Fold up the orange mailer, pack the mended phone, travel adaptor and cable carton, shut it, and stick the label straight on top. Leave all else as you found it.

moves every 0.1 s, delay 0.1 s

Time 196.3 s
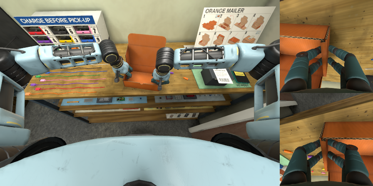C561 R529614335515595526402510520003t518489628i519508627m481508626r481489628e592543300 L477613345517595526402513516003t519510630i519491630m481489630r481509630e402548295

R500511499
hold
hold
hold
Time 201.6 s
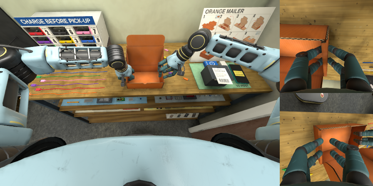C562 R530601338457590504410457495012t519486631i519515631m481517631r481482631e610547283 L479614341507595531400507499003t519509630i519490630m481489630r481509630e406547296

R499500499498499502500t500505500i500495500m500496500r500504500
R499500499499500501500t500505500i500495500m500496500r500504500
Rt500505500i500495500m500496500r500499500
Rt500505500i500495500m500496500
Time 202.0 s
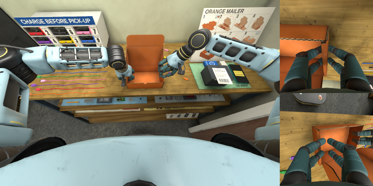C562 R530601338454589501411454495001t519492631i519509631m481512631r481487631e610548284 L479614341506595531400507498003t519509630i519490630m481489630r481509630e406547296

Ri500496500m500496500
Rm500496501
R500501499499500500500m500496500
R501505499497501500500m500499500
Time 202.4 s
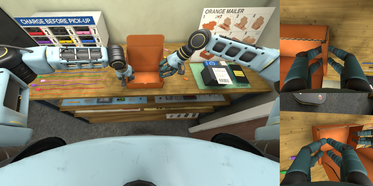C562 R530601338454589502411454495000t519494632i519508632m481508631r481484631e610548284 L479614341506595531400507498003t519509630i519490630m481489630r481509630e406547296

R501508499t500505498i500492497m500496498r500505499
R501509499
R500508499499500500500
R500509499
